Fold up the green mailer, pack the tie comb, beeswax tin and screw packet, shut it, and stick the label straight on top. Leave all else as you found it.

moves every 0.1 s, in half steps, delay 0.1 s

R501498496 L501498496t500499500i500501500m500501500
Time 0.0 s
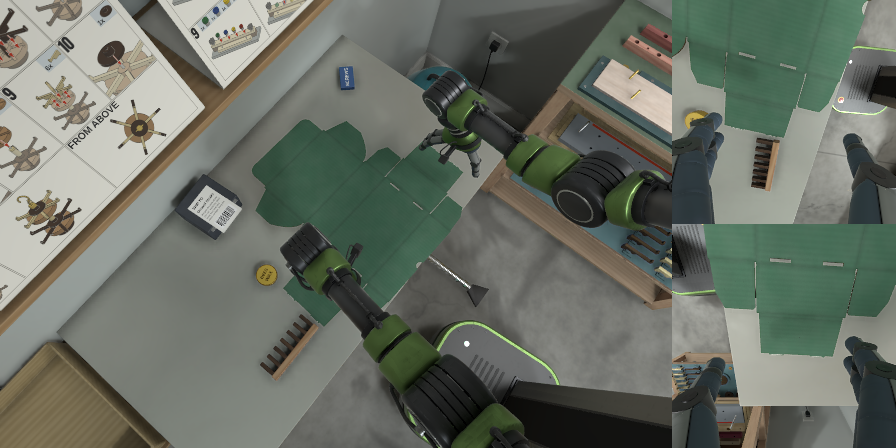C573 R573765374500600500417500556126t500425646i512574647m488574647e610681320 L502755291500600500583500444126t500575645i512426647m488426647e540670237

R499498494508500506500 L501500493500498500500t500491500i500509500m500509500
R495500491521498519500 L499502489500494503500t500488500i500512500m500512500
R487502485527506521500 L496506482505488509500t500489500i500511500m500511500
R477504480525518514500 L492512474514482518500t500489500i500511500m500511500
R468504476516530505500 L490516467525478527500t500489500i500511500m500511500
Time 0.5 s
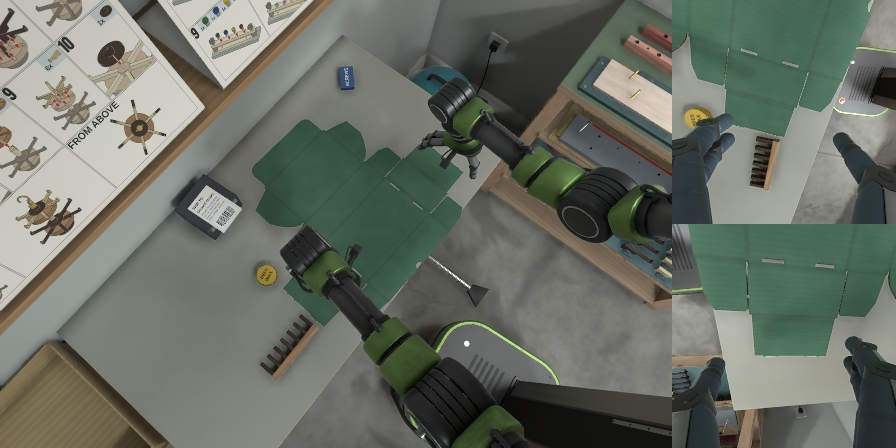C573 R571765374493599509418489557126t500425646i512574647m488574647e614686315 L501755290498600501584502446106t500562646i512439647m488439647e540671236

R461504472512538501500 L496512459528476532500t500489500i500511500m500511500
R456498466514546505500 L516496449529476538500t500495500i500504500m500504500
R452492458519550512500 L540476442528474539500t500500499
R452480445521556516500 L569458437525474540500t500495500i500504500m500504500
R450464424518566519500 L598436439523478538500t500484500i500513500m500513500
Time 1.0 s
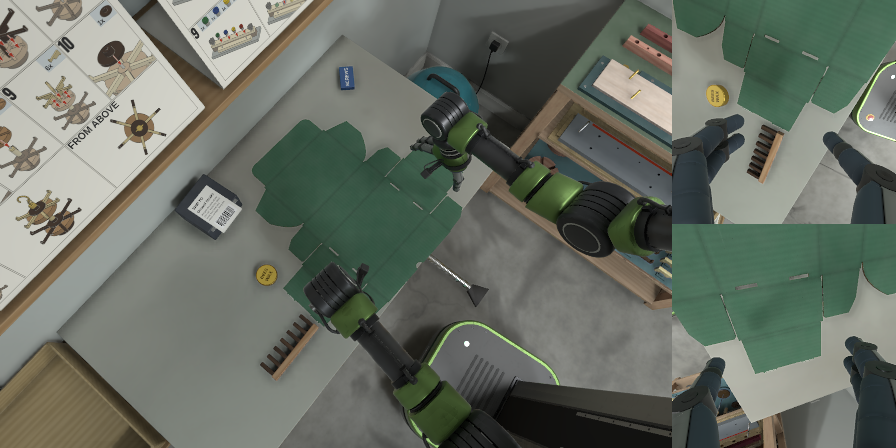C573 R563765369493597522437479575126t500425646i512574647m488574647e615689309 L502756282475596515588529463086t500552645i512449647m488449647e555690217

R445446404513576520500 L623420446520484536500t500498500i500501500m500501500
R443432388501584518500 L640412459516492532500t500504500
R446422377492586517500 L649412474512498530500
R449414372482584514500 L653416489508504526500
R453410371474580510500 L656420501506508525500
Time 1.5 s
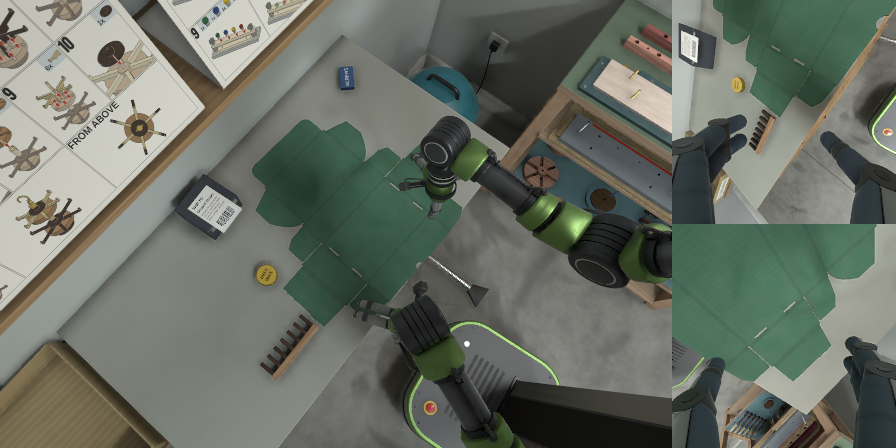C573 R553755350495595530483470594126t500425646i512574647m488574647e619694297 L525741274453585523582552474081t500550646i512451647m488451647e578701194

R456408370467576507500 L658426508507512523500
R457406369462574506500 L661432513508516522500
R459404370458574505500 L663438517508520519500
R464414383461568505500 L646446517508520516500
R477438419471548505500 L603464511
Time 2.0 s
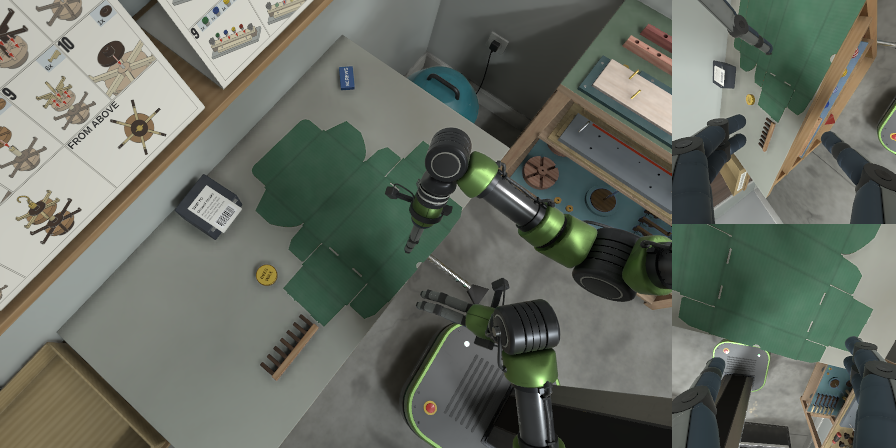C573 R544738326501599510533490594126t500425646i512574647m488574647e621696291 L555728277443576532570565471082t500550646i512451647m488451647e585702183

R487466455
hold
hold
hold
hold
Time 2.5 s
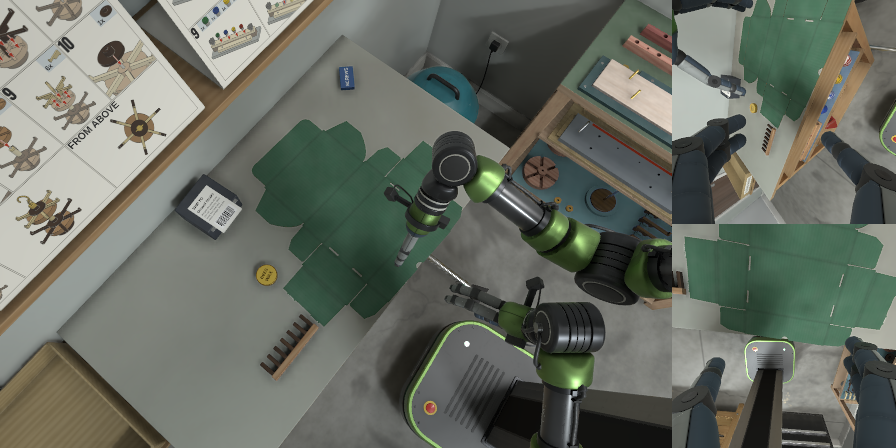C573 R542732318500600500547500588126t500425646i512574647m488574647e622697290 L564724278442574535567568468082t500550646i512451647m488451647e585702183

hold
hold
R504498498 L504498495
R504498498
hold
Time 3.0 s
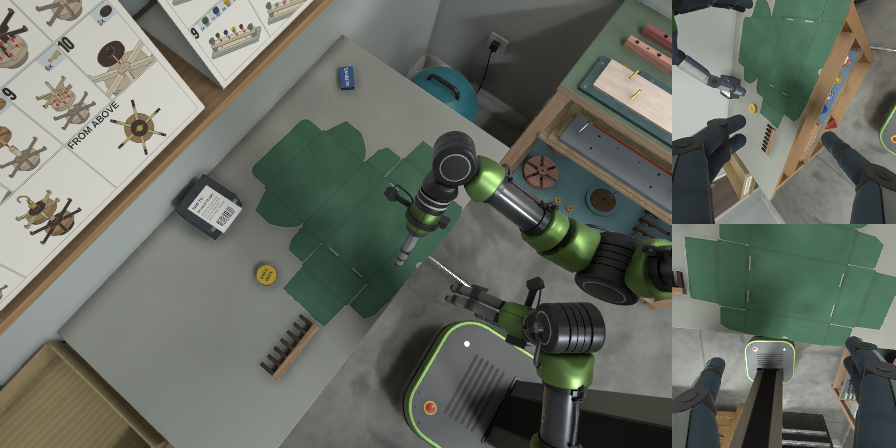C573 R542732318500600500547500588126t500425646i512574647m488574647e622697290 L565724278442574536567567468082t500550646i512451647m488451647e585702183

hold
hold
B505503495
B516508483
B530515469
B541521457
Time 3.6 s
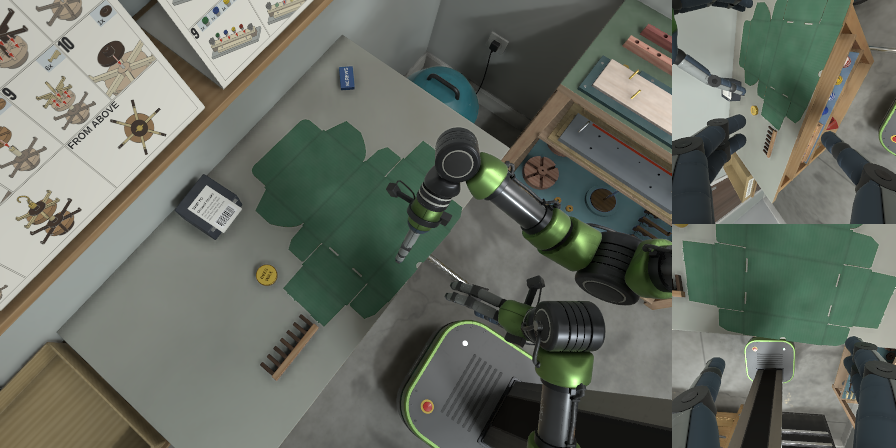C573 R542731321499600500550500587126t500425646i512574647m488574647e621697290 L564724280443573537565568466082t500550646i512451647m488451647e582702184

B549525450
R487504501 B552526447
B550525449
B543521455
R513496497500500500500 B532516466
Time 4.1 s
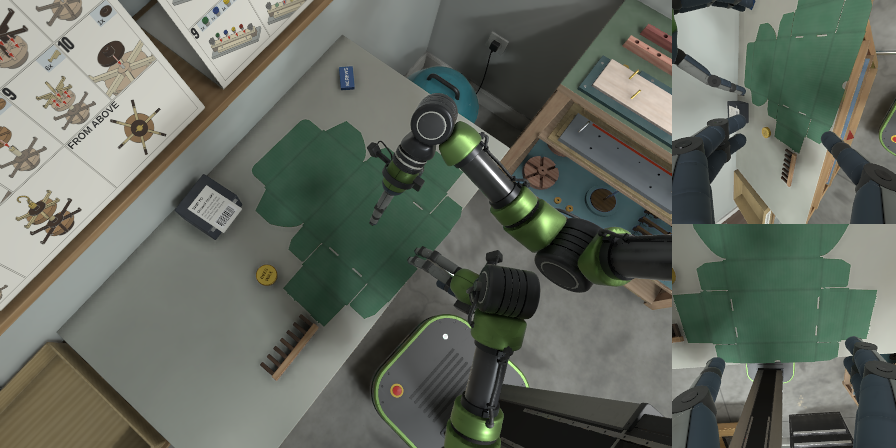C573 R532732340500600500564500577126t500425646i512574647m488574647e607697296 L546725297451574546559567455082t500550646i512451647m488451647e551702198

B519510479
R513496495
hold
hold
hold
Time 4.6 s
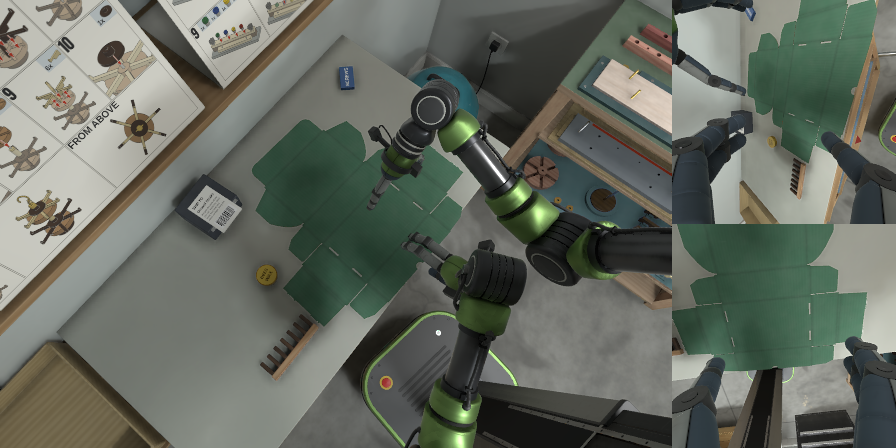C573 R533731346500600500568500573126t500425646i512574647m488574647e603697298 L544724301453574549556568453082t500550646i512451647m488451647e539702204

hold
hold
L497500501
hold
hold
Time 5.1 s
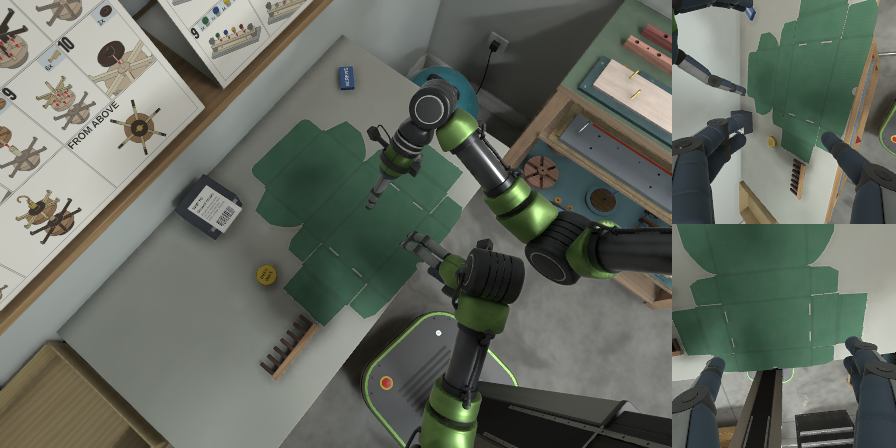C573 R531732346500600500568500573126t500425646i512574647m488574647e602697299 L543724302453574549557567452082t500550646i512451647m488451647e540702205

hold
hold
hold
hold
R501502498 L501502498
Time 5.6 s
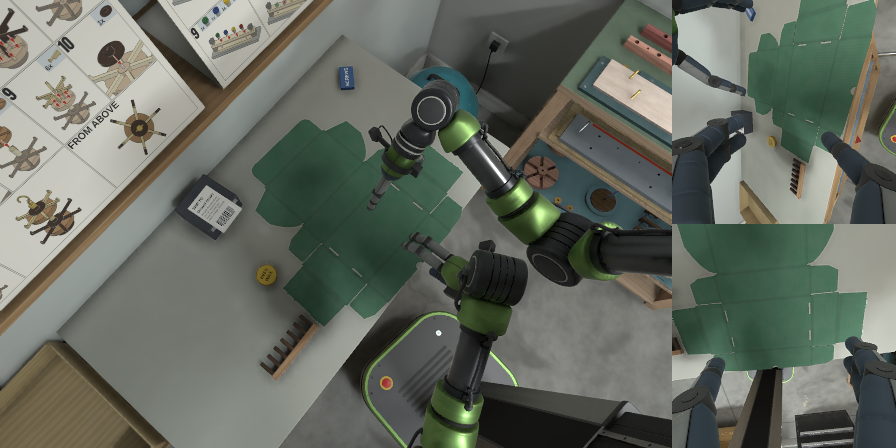C573 R532732346500600500568500573126t500425646i512574647m488574647e602697299 L544724301453574549556567453082t500550646i512451647m488451647e540702204

R501510498e500512500 L501510498e500512500
R502526496e500528500 L502526496e500528500
R502544496e499544502 L502546496e500544500
R502562496e500554500 L502562496e499554497
R501566498e500558500 L501568498e499558497
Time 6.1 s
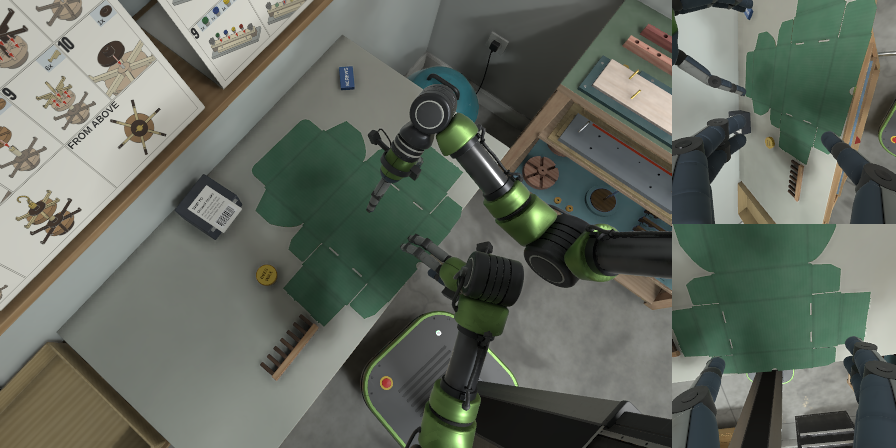C573 R532736346500600500568500573126t500425646i512574647m488574647e602700298 L544728301453574549557567453082t500550646i512451647m488451647e539705204

R501568498e500560500 L501566498e499560497
R501560498e500560500 L501562498e500560500
R501558498e499560502 L501558498e500560500
R501558498e499560502 L501560498e500560500
R501558498e499560502 L501558498e499560502
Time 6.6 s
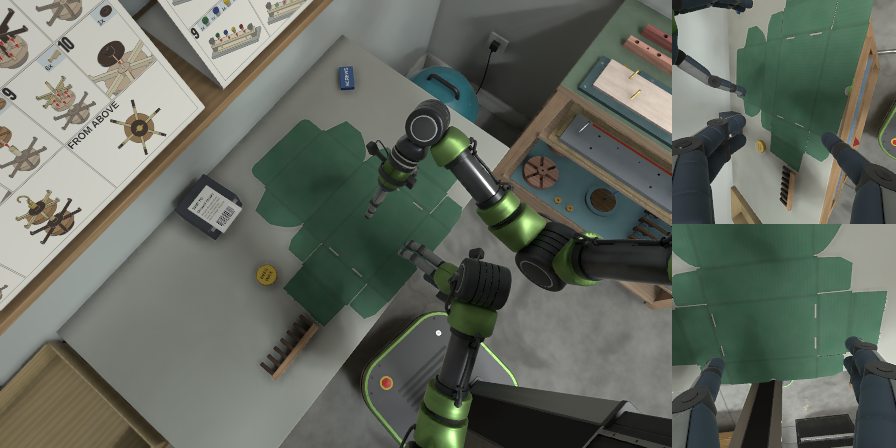C573 R532749346500600500568500573126t500425646i512574647m488574647e602711298 L544741301453574549557567453082t500550646i512451647m488451647e539716204

R501554498e499560502 L501554498e501560503
R501544498e497558503 L501544498e502560505
R501530498e497542503 L501530498e502544505
hold
R501504498
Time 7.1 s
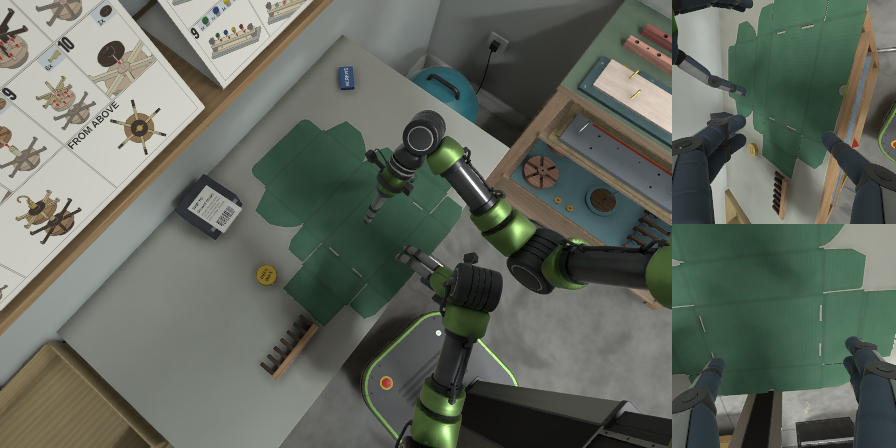C573 R532758346500600500568500573126t500425646i512574647m488574647e602722298 L544750301453574549557567452082t500550646i512451647m488451647e539727204

hold
hold
R498536499 L499530502497500501500t500494500i500506500m500506500
R497574503 L496560505496500500500t500489500i500511500m500511500
R497608503 L495586507491500501500t500489500i500511500m500511500
R497616503 L494592504487502501500t500494500i500506500m500506500
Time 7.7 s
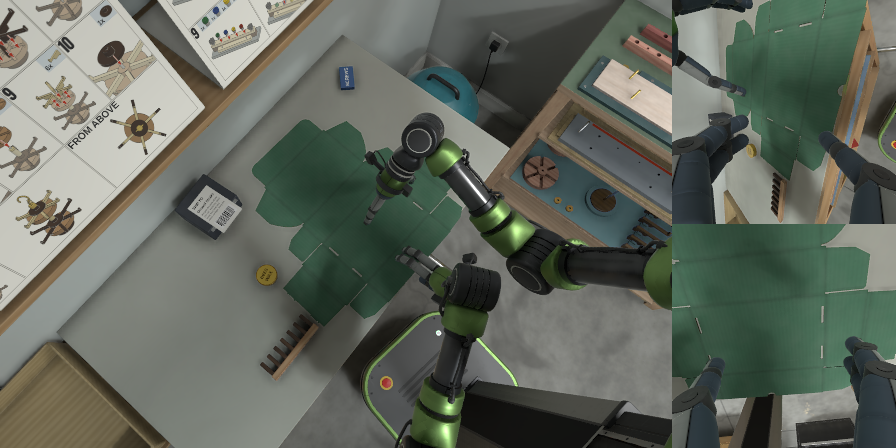C573 R532762346500600500568500573126t500425646i512574647m488574647e602723298 L544753302453574548556567452072t500545646i512456647m488456647e539728204

R497588501 L497570503t500492499i500506499m500506499
R500552500 Lt500497500i500503500m500503500
Lt500492498i500507499m500507499
Lt500482496i500514498m500514498
Lt500501500i500501500m500501500
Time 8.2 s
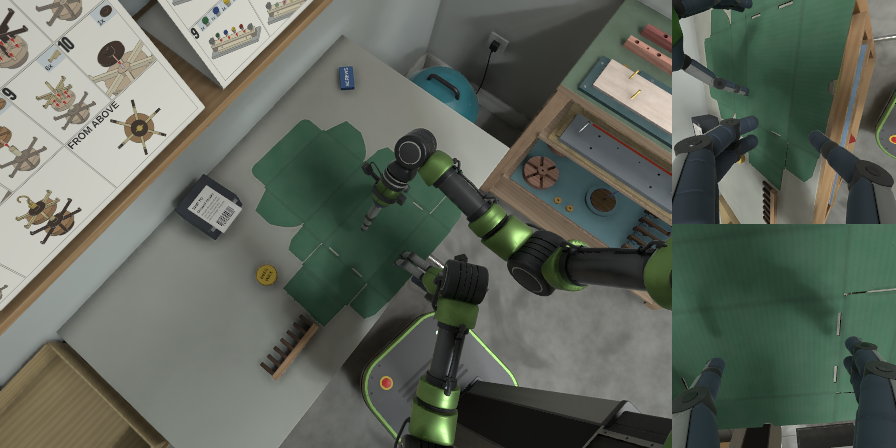C573 R531777347500600500568500573126t500425646i512574647m488574647e603724298 L543766303453576544556565448052t500535645i512465647m488465647e540728205

hold
Lt500509502
hold
R498498499
L501500498
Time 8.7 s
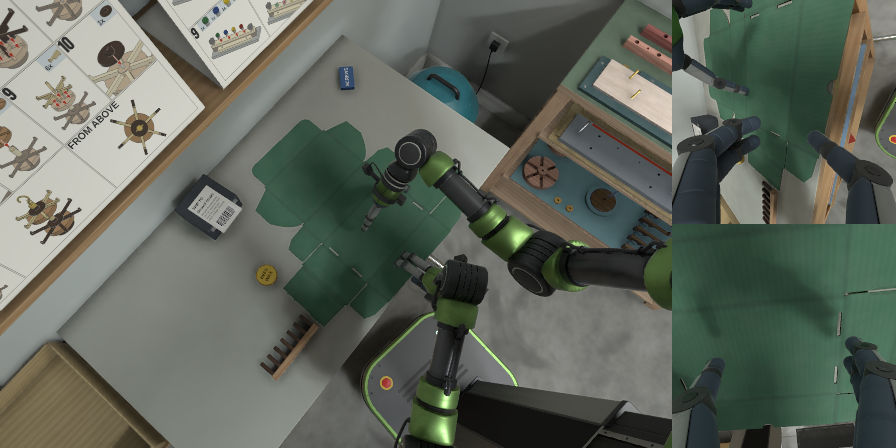C573 R531777347500600500568500573126t500425646i512574647m488574647e603724298 L543766303453577544556564448051t500535645i512467646m488467646e540728205

hold
hold
hold
R502522496 L502510496
R504542495 L502522494
R506554492 L503532493
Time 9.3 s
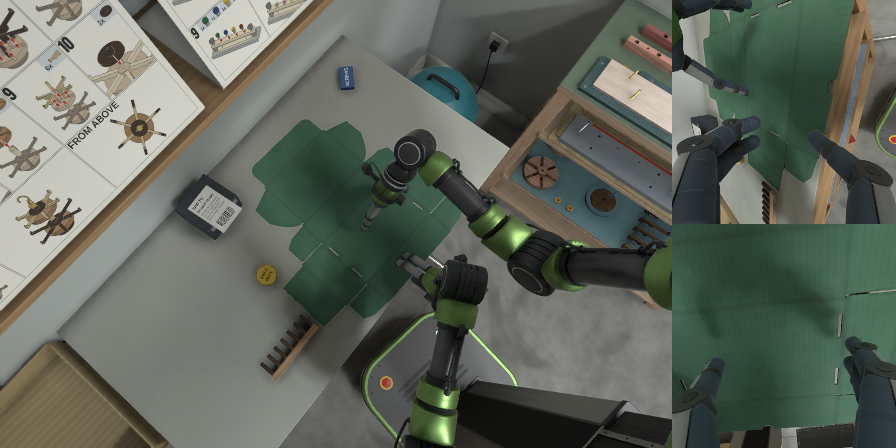C573 R531778347500600500568500573126t500425646i512574647m488574647e603724298 L543766303453577544556564448051t500535645i512466646m488466646e540728205

R505550493 L505532493
R505540493 L504524495
R505532493
R505528493
R507534494
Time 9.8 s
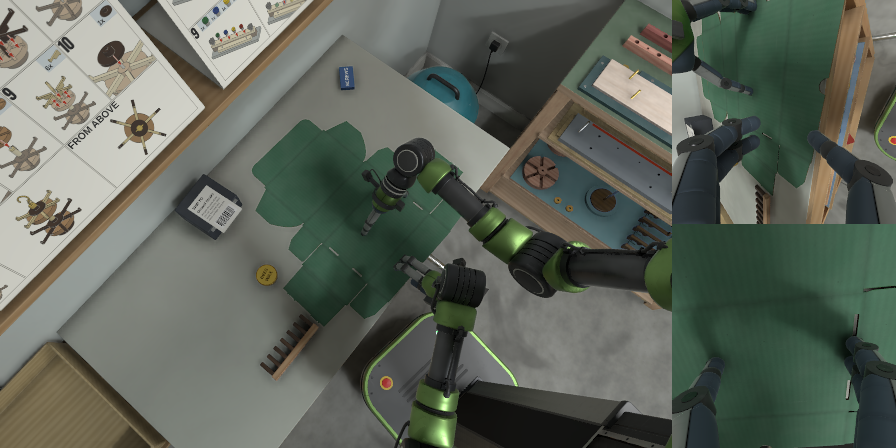C573 R531785346500600500568500573126t500425645i512575646m488575646e603724297 L544771302453576544556565448051t500535645i512466646m488466646e539728203

R507534494
hold
R509534495498500499500i500498501m500498501
hold
Rm500497501
hold
Rt500501501m500497502
Ri500497501
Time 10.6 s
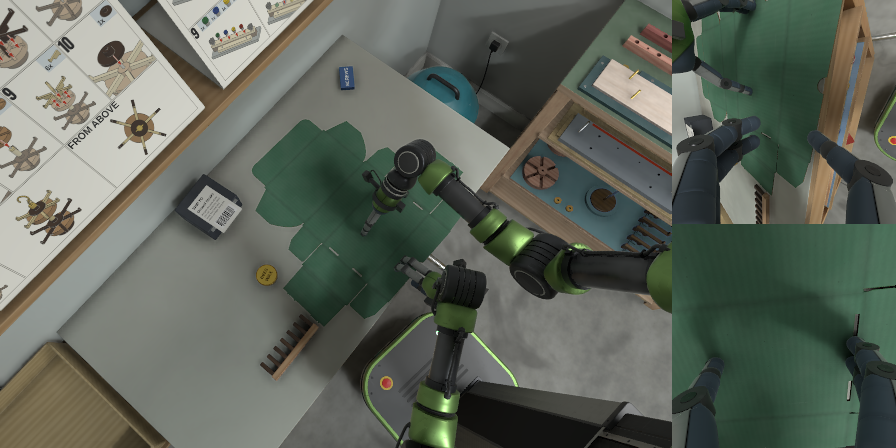C573 R531786346499600501568500573126t500424645i512575646m488575646e603724297 L544771301453576544556565448051t500535645i512466646m488466646e539728203

Rm500496502 L498500506
L497500507
R507534494i500497502
Rm500496502
Rt500502501
hold
Rm500495502
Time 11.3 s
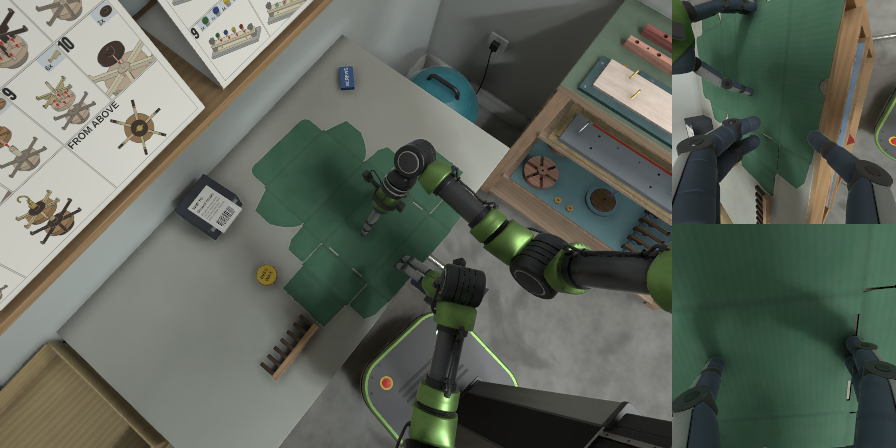C573 R531786346499600501568500573126t500424646i512575647m488575646e603724297 L544771302453576544556565448051t500535645i512466646m488466646e539728204

Rt500502500i500496501
R512534498 L502502505
R524534506m500494502 L512502512
R536534513 L524500519
R546534520t500504502 L534500523
R555534523 L538500527
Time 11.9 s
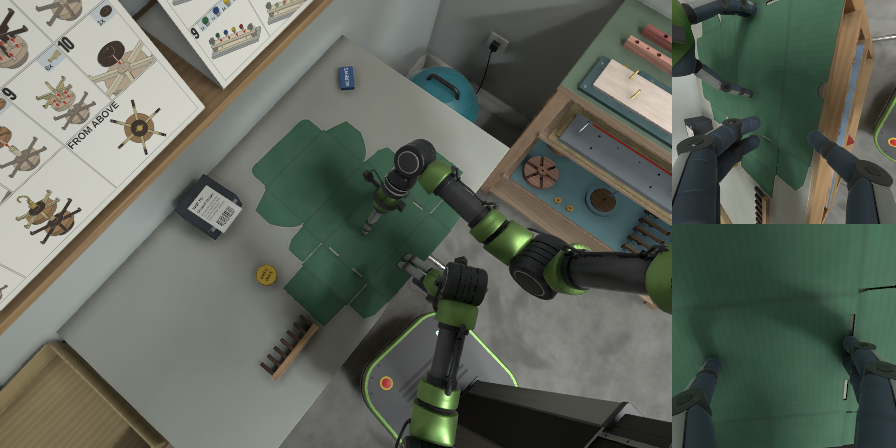C573 R533786347501600503568498573126t500421643i512572647m488572647e604724297 L545771303453576544556565448051t500535645i512466646m488466646e540728205

R560534528t500507503m500498501 L542500529
R560534528t500509504i500501500m500499501 L542500529
R556534526m500500501 L538500527
R548534520t500510505i500502500 L532500522
R535534510t500511505m500500501 L522500516
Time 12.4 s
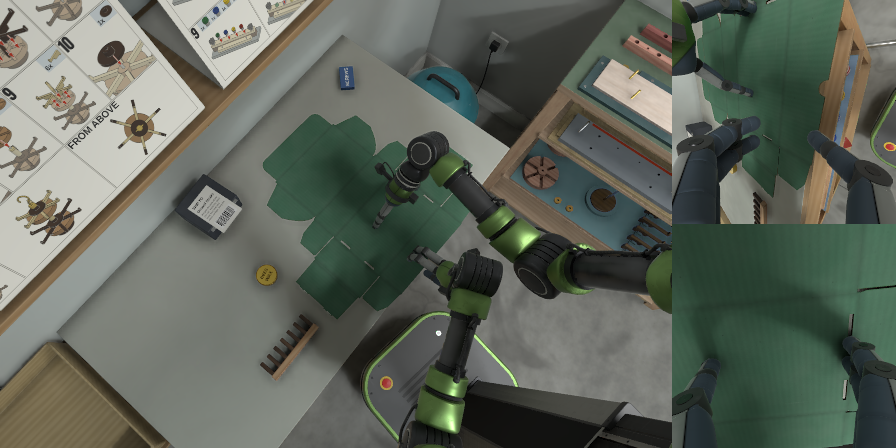C573 R540786352500600503568498574126t500421643i512572647m488572647e606724297 L552771308453576544556565448051t500535645i512466646m488466646e542728211

R523534503i500502499
Rt500512505i500502499
Ri500502499m500500501
Rt500512505i500502499m500499500
Rt500512505m500499500
Rt500513505m500499500
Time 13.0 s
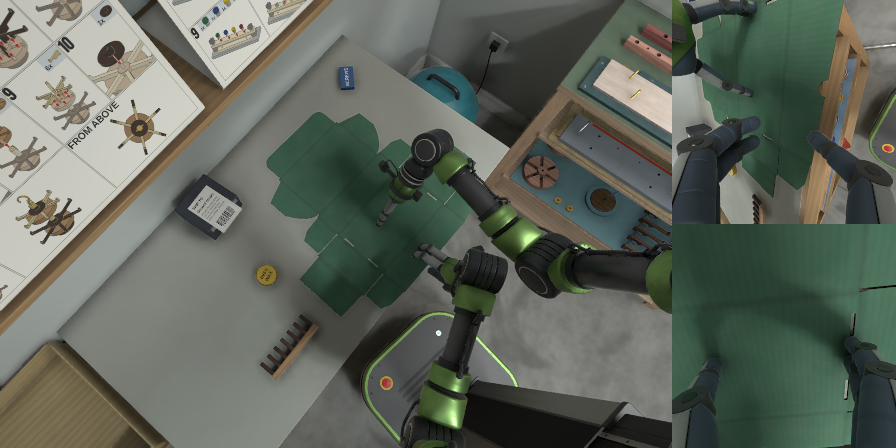C573 R542786353500600502568499574126t500423645i512573647m488574647e607724298 L554771309453576544556565448051t500535645i512466646m488466646e543728213

Rm500499500
Rt500514505
Ri500502500
Rt500514505 L502502505
Rt500514505
Rt500514505m500498501
Rt500515505
hold
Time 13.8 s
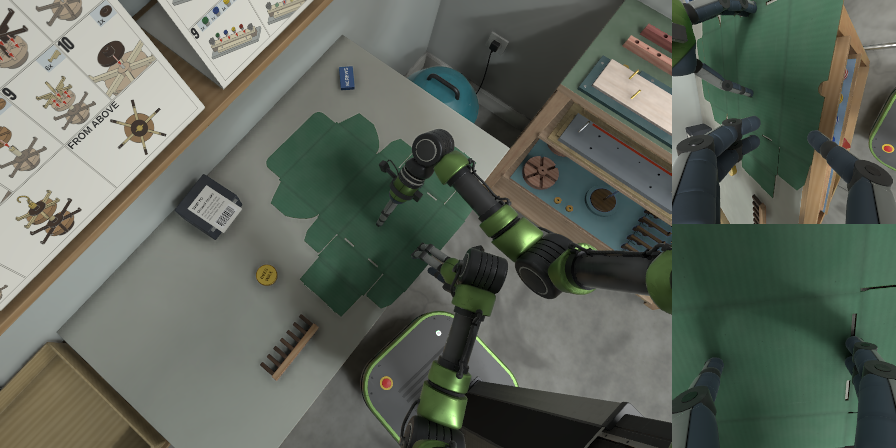C573 R542786353499600502568499574126t500424645i512574647m488575646e607724297 L554771309453576544556565448051t500535645i512466646m488466646e543728213

L503502503
Rt500515505m500497502
L503504503
L502526501499498502500
Rt500515505i500500499 L501554498501496503500
Rt500516505m500496501 L499576497
L498582499501498503500
Rt500516506m500496502 L492564509
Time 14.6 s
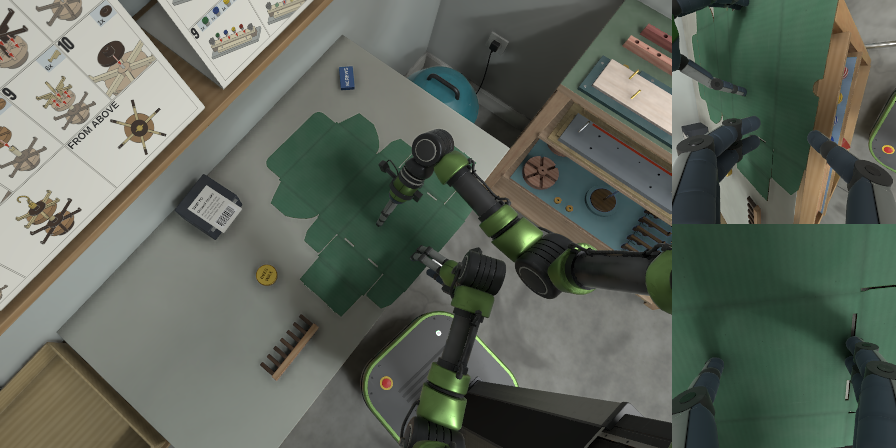C573 R542786353499600502568499574126t500424645i512574646m488575646e607724298 L554777308452576544556565449051t500535645i512466646m488466646e542728213

L482542521
Rt500517506m500495502 L481518524
Ri500500501m500495502 L485502520
L490486513
L497474507
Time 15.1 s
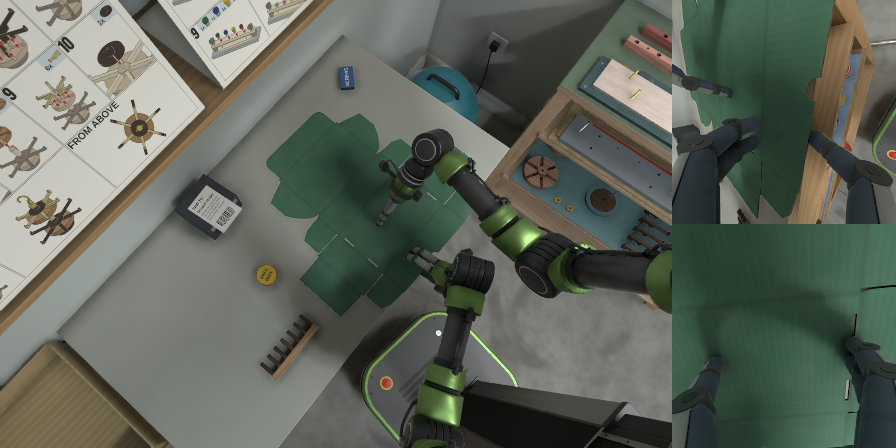C573 R542786353499600501568499574126t500424645i512575646m488575646e607724298 L552785311451575544556566449051t500535645i512466646m488466646e543728214

Rt500518506 L497466507
Ri500499500 L493466510t500499500
Rm500494502 L487462516
Rt500518506m500494503 L482454521
Ri500499501 L476450527t500495499
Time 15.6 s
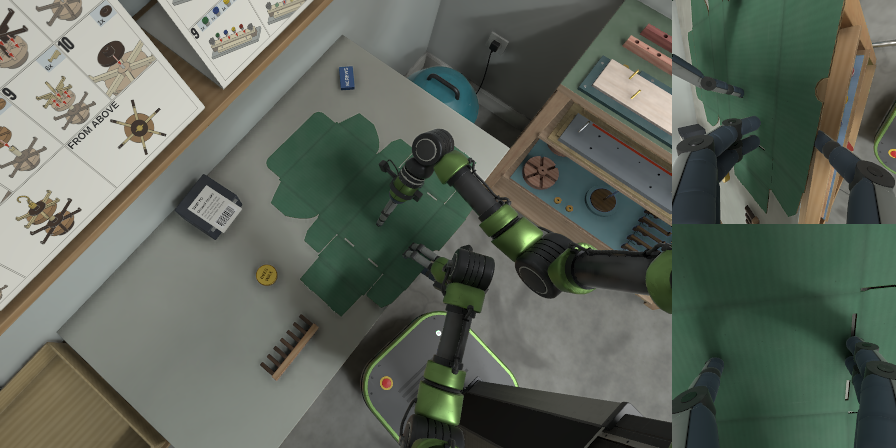C573 R542786353499600501568499574126t500424645i512575646m488575646e607724298 L550780312452575544556566449055t500539646i512466646m488466646e543728214

Rt500519506m500493503 L469448532t500493499
Ri500498501 L461452540t500491499
L454458546t500490499
L450468551t500490499
Rm500492503 L446480555t500490499
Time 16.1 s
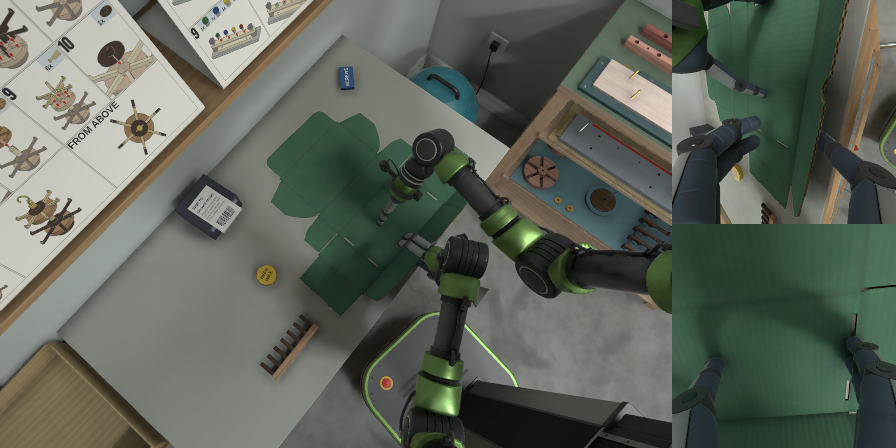C573 R542786353499600501568500573126t500424645i512575646m488575646e607724298 L545771316452576544556565449055t500539645i512466646m488466646e543727218

Rt500519506 L446494555
Ri500497501 L446506555t500493500
Rm500491503 L448520552
L451530549
L465528537
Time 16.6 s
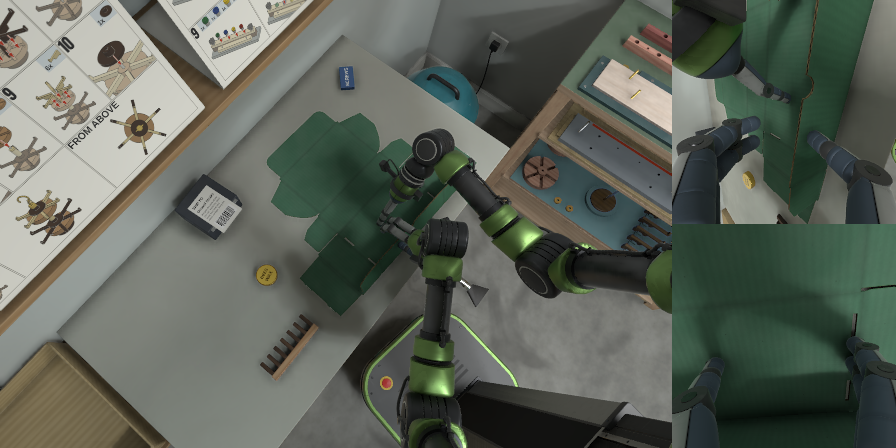C573 R542786353499600501568500573126t500424645i512575646m488575646e607724298 L535769325452576544556565449051t500534645i512466646m488466646e542726226

Ri500497502m500490504
L508492497t500496500
Ri500496502 L536466472t500497500
L557454444501508503500
Rm500489504 L570454423501520503500t500499500
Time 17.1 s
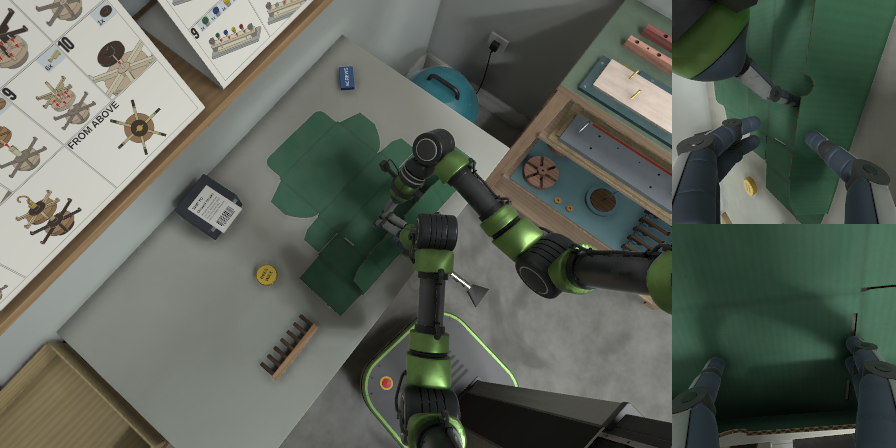C573 R542786353499600502568500573126t500424645i512575647m488575646e607724298 L533770328452576544556565449048t500532645i512466646m488466646e542725228

Rt500520507 L558466420500534500500t500499500
L539480429500544500500t500501500
Ri500496501m500489504 L517494444500550500500t500503500
Rm500488504 L504502454500554500500t500504500
Rt500520506 L491512459502554501500
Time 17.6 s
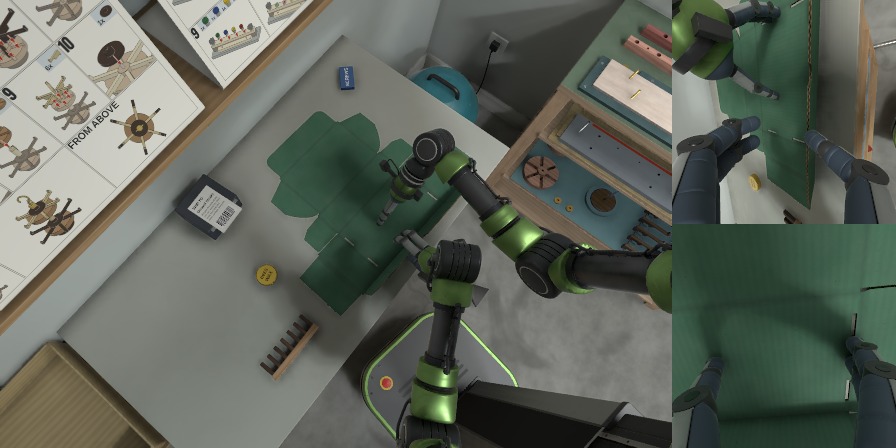C573 R542786353499600502568500573126t500424646i512575647m488575646e607724298 L543763314462575553544566439048t500532645i512466646m488466646e541728213

Ri500495502 L481518462504554502500
L475526461506554502500
Rt500521506 L468530463507552503500
Rm500487504 L461536459509550504500
L453544458507548503500
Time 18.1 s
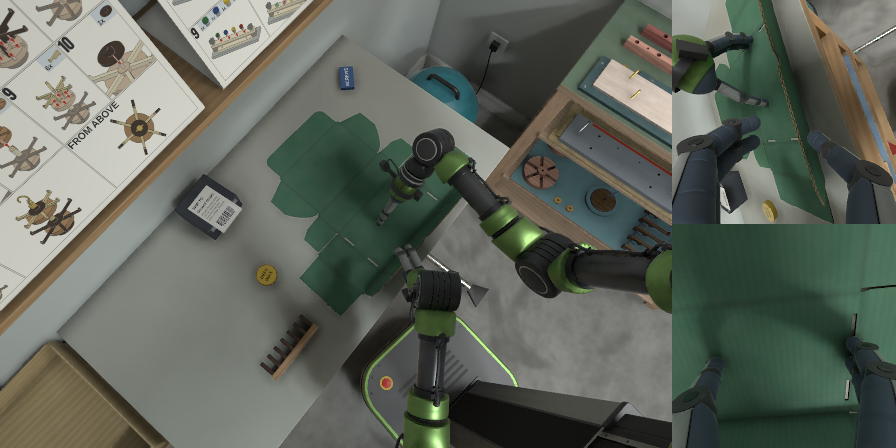C573 R542786353499600501568500573126t500424645i512575646m488575646e607724298 L540767307482573565520568429051t500535645i512466646m488466646e539728198

L438556452506536502500
L426568449504522502500
Rm500486505 L437560458
L459538474
Ri500494502 L482518490
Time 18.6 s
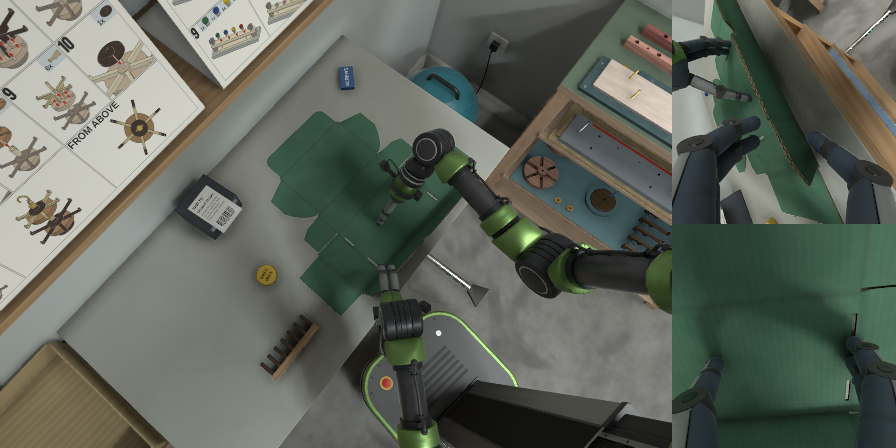C573 R542786353499600501568500573126t500425645i512575646m488575646e607724298 L528777297497571571504571430051t500535645i512466646m488466646e542726186

hold
Rm500485505
hold
hold
Ri500494503 L489496515499504502500
Rm500484506 L475488528500510500500
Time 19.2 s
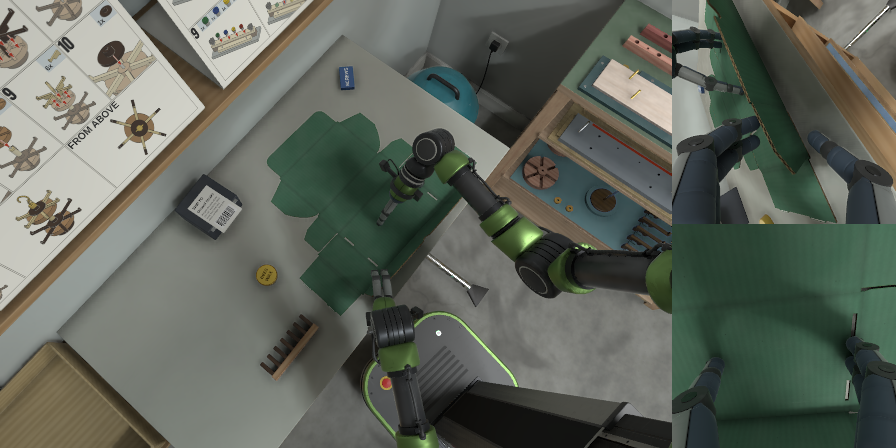C573 R542786353499600501568500573126t500425645i512574646m488575646e607724298 L526779296497570571503571430051t500535645i512466646m488466646e543726185

L462482543500522500500
Rt500521506 L461478551498532499500
Ri500494502 L467478558499542502500
Rm500484505 L478476562499546502500
L490478565500548500500
